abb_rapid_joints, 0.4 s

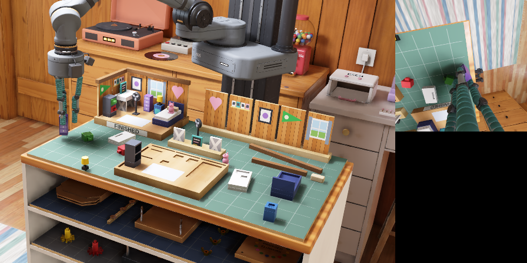R joints 0 1 53 78 -15 58 -73, 669 -13 79, 0 0 -100, 83 -55 0, 26. Torso joints 836. Base. Camera 1374 1336 681, -62 -68 -38, -76 65 7
MoveAbsJ [0.3,1.2,52.9,77.6,-15.4,57.7,-73.3], vmax, fine, tool0;
g_MoveTo 26.1;
Set_torso [836.2];
Set_base [0.0,0.0,0.0];

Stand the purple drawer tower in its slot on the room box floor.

MoveAbsJ [-9.3,5.3,43.0,94.1,-10.2,49.3,-59.2], vmax, fine, tool0;
g_MoveTo 22.2;
Set_base [0.0,0.1,0.0];
